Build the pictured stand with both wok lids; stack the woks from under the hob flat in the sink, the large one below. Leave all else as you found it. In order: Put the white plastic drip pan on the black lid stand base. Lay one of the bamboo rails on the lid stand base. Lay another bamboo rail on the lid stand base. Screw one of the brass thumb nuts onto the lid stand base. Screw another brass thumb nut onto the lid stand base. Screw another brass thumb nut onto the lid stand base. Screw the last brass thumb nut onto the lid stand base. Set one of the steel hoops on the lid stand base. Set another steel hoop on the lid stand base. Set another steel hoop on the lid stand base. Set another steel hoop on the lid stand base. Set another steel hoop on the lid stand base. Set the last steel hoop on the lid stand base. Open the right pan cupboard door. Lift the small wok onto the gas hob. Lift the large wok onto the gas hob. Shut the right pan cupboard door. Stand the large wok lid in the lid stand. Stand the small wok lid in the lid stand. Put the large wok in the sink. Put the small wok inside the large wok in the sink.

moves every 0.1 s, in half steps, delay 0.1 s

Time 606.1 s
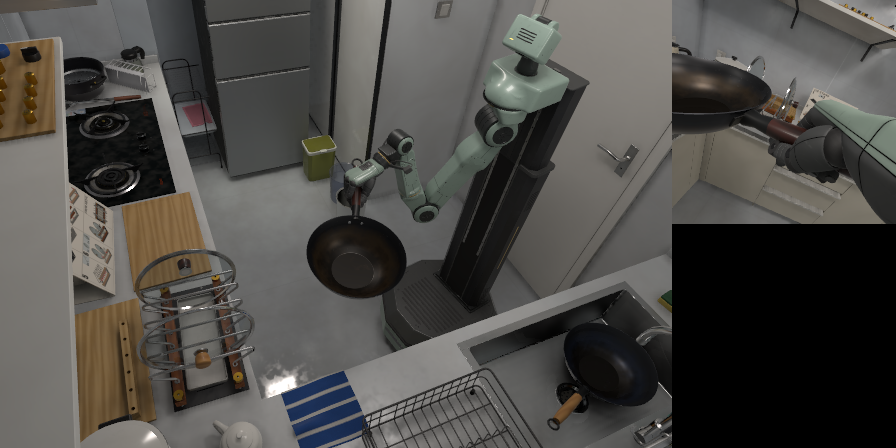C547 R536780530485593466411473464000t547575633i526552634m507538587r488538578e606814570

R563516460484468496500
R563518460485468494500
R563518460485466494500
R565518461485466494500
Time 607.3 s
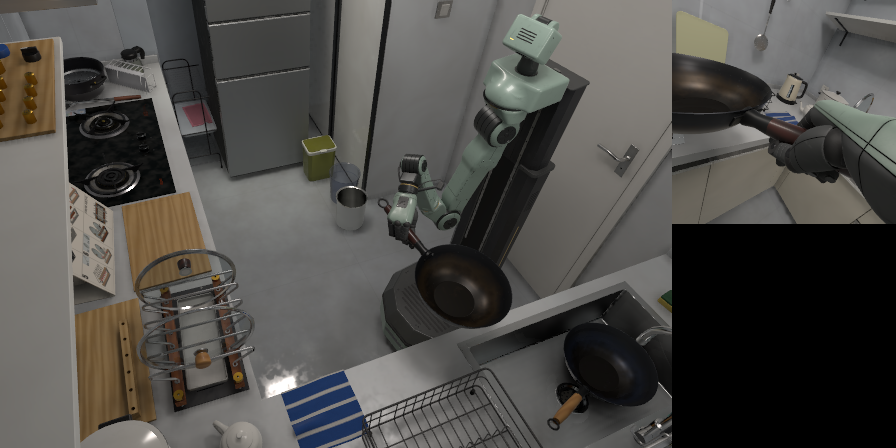C547 R580794504511593466456474414000t547575633i526552634m507538587r488538578e627821568

R581522458487466489500
R583524457487468489500
R583524455489468487500
R588526453491468487500
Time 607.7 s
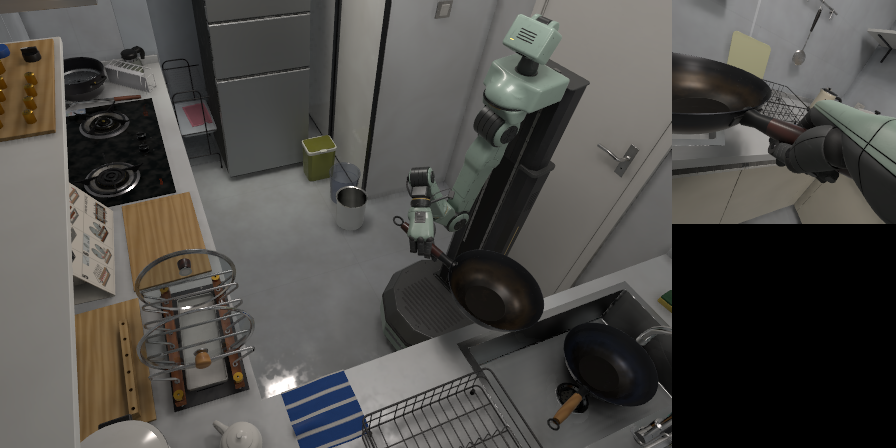C547 R597800494517594469478473406000t547575633i526552633m507538587r488538578e635822568

R589528453491468487500
R592530452493468487500
R594530452495468487500
R594532452495468487500
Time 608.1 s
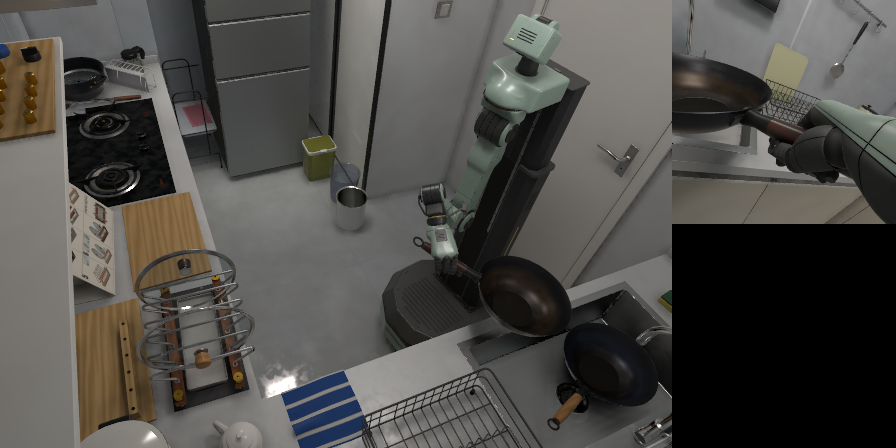C547 R616806484522594476501475403000t547575633i526552633m507538587r488538578e641823568

R594532452495470487500
R594530452498472486500
R592530452500474486500
R592528452500474486500
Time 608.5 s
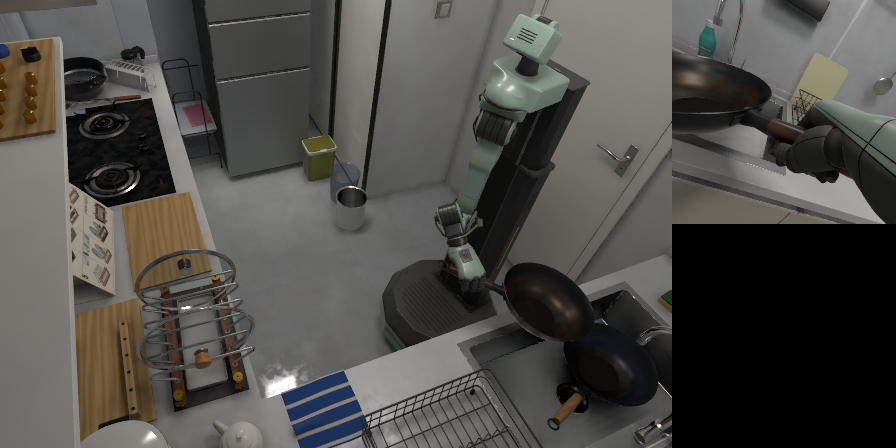C547 R636814473524596483523477405000t547575633i526552633m507538587r488538578e643823567

R594528452500474484500
R594524452500476484500
R592522452500480484500
R592518452500482482500
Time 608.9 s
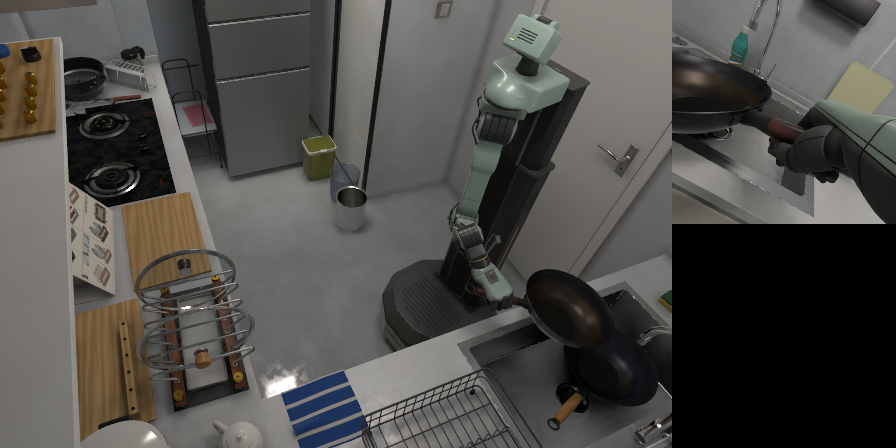C547 R656820462524597490540480411000t548575633i526552633m507538587r488538578e644822560

R592518452502482482500
R592514450502484482500
R590512449502486480500
R590508449502488480500
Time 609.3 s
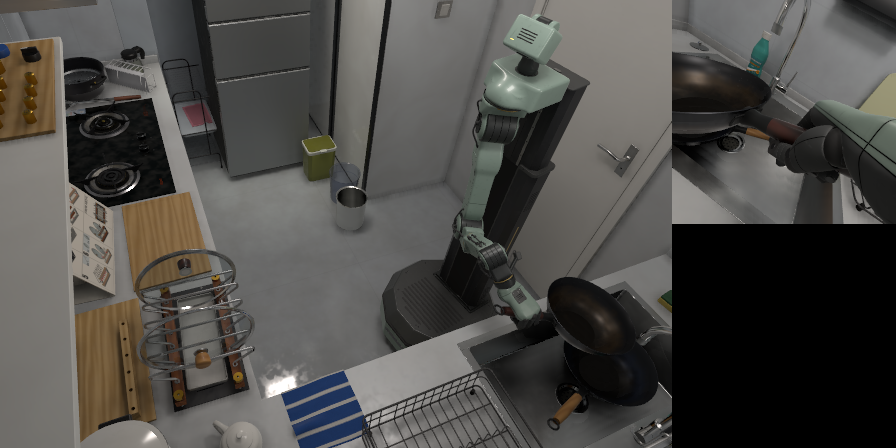C547 R676825451525597494552481416000t547575633i526552633m507538587r488538578e647820551

R588506451502490480500
R560502470
hold
hold
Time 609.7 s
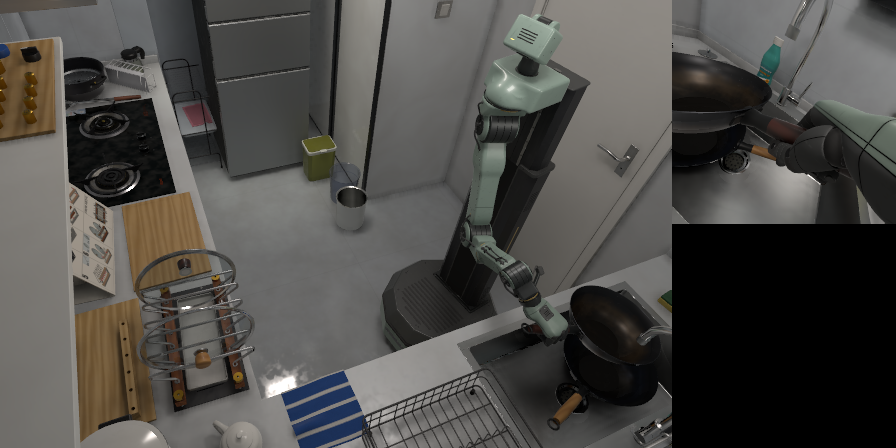C547 R693827440526596496557481420000t548576632i526552633m507538587r488538578e651818541

hold
hold
R502494500507498475500
R519496490509498469500
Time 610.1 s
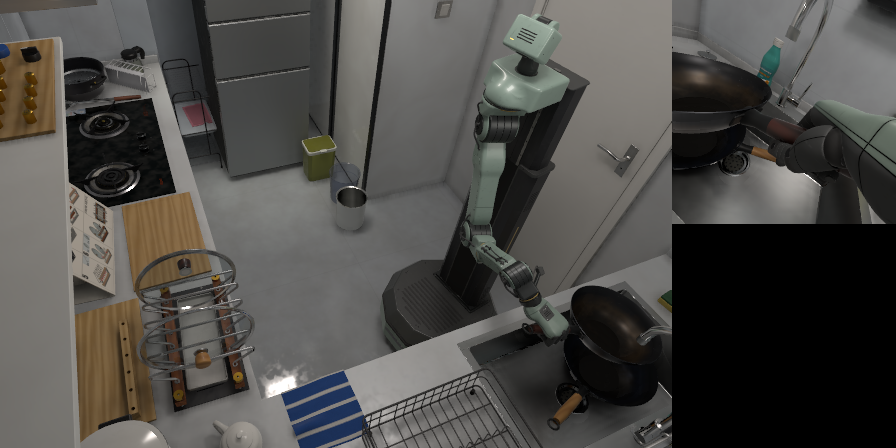C547 R693828441527596495557480420000t548576632i526552633m507538587r488538578e651818542

R552498469507494473500
R575500456504494478500
R577500456502494482500
R558498468
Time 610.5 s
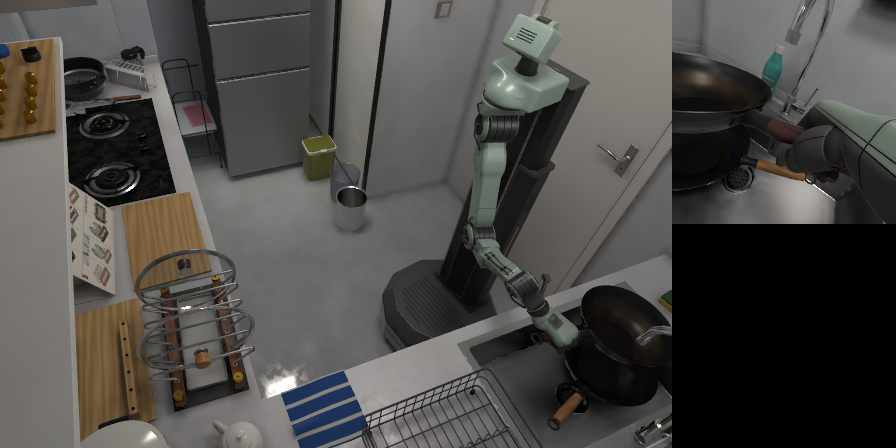C547 R703829435535594499558478422000t548575633i526552633m507538587r488538578e653815535

R526494487
hold
hold
hold
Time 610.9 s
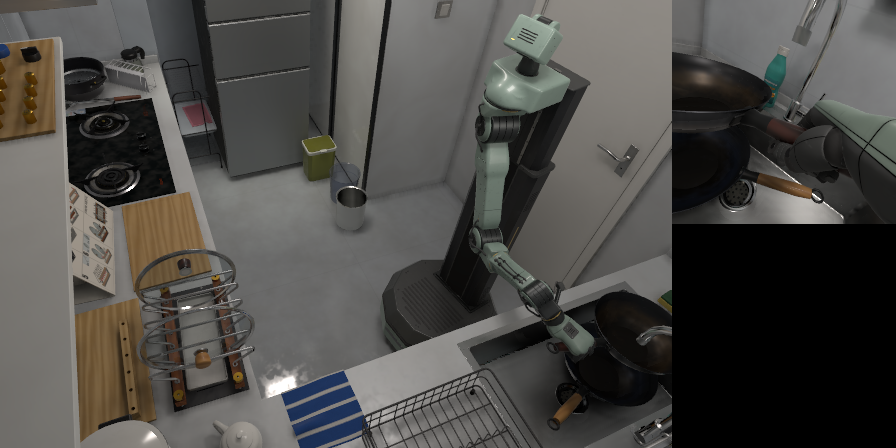C547 R711830430535594499559477423000t548575633i526552633m507538587r488538578e656813531

R500492502506498481500
R500494504509500477500
R500494504506500479500
R500494504506500481500
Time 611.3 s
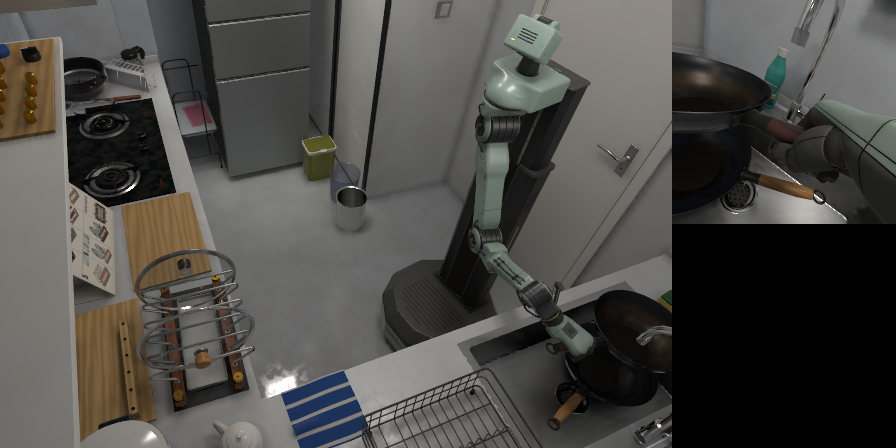C547 R711830431537593500559477422000t548575633i526552633m507538587r488538578e655813531

R500492502506500481500
hold
R498492502504500484500
R504500504503500490500
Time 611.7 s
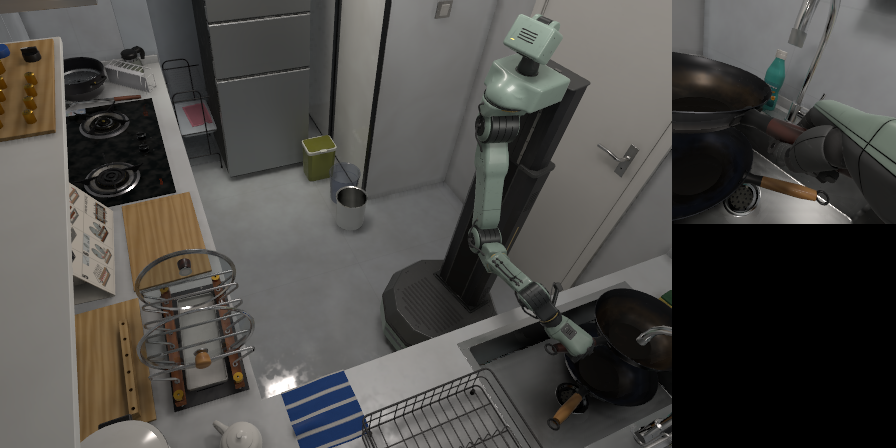C547 R711830431540592501558476422000t548575632i526552633m507538587r488538578e655813531

R510510505502500496500
R512524505502500500500
R512538505502500498500
R506552505503502494500
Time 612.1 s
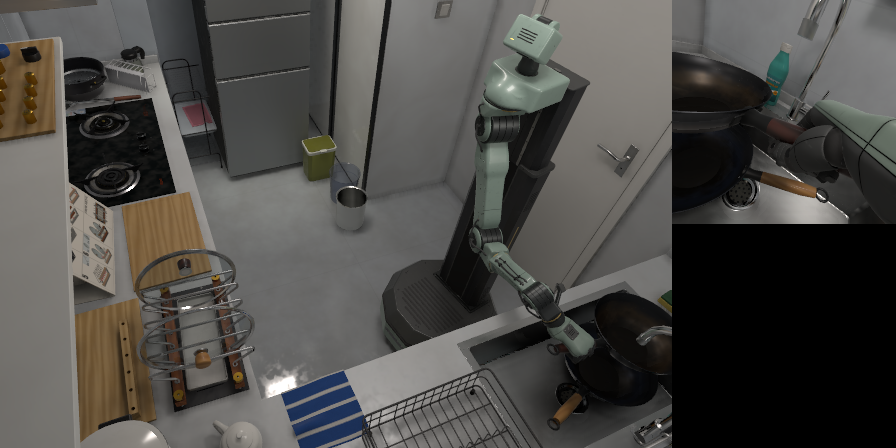C547 R713834431533594500560479422000t548576632i526552633m507538587r488538578e656814532

R500562502
R498570502
R498570502
R498570502
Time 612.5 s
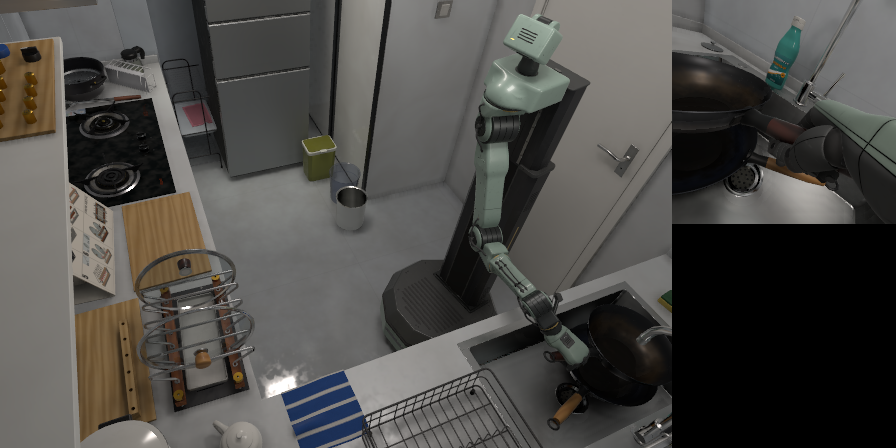C547 R713849431529596499560481422000t548576632i526552633m507538587r488538578e657815535

R498570502
R500564504
R500554504
R500530502
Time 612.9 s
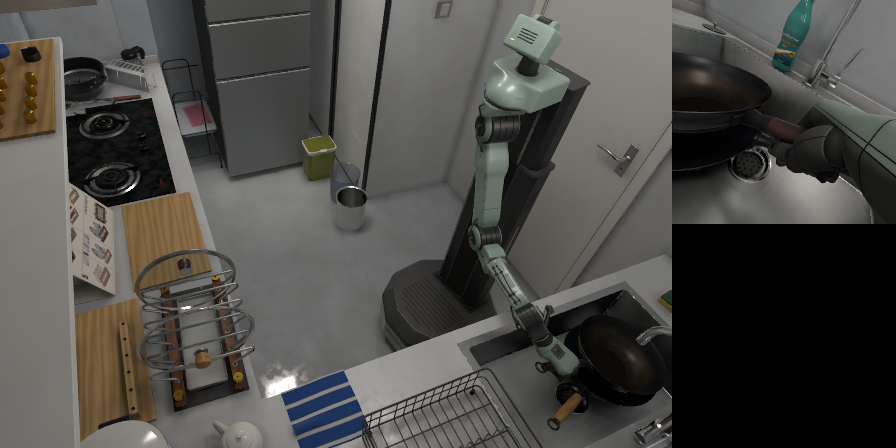C547 R713866431529596499560481422000t548575633i526552633m507538587r488538578e657815536

R498504502
hold
hold
R500492504
